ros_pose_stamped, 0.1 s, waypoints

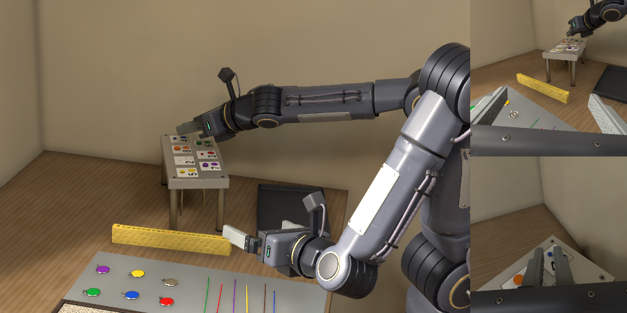R 732 194 152, 87 24 -43, 26 -96 0, 13. L 316 375 140, 97 -17 -17, -20 -97 -15, 110. Camera -488 1219 760, 66 -64 -39, -68 -73 6
right_pose: {position: {x: 0.7323, y: 0.1944, z: 0.1521}, orientation: {x: -0.839, y: -0.112, z: -0.528, w: 0.072}}
right_gripper: {position: 0.0129}
left_pose: {position: {x: 0.3159, y: 0.3749, z: 0.1403}, orientation: {x: 0.754, y: -0.125, z: 0.645, w: 0.007}}
left_gripper: {position: 0.1100}

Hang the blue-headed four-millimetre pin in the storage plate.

right_pose: {position: {x: 0.7184, y: 0.1902, z: 0.1632}, orientation: {x: -0.838, y: -0.110, z: -0.530, w: 0.067}}
right_gripper: {position: 0.0529}
left_pose: {position: {x: 0.3157, y: 0.3744, z: 0.1402}, orientation: {x: 0.754, y: -0.125, z: 0.645, w: 0.007}}
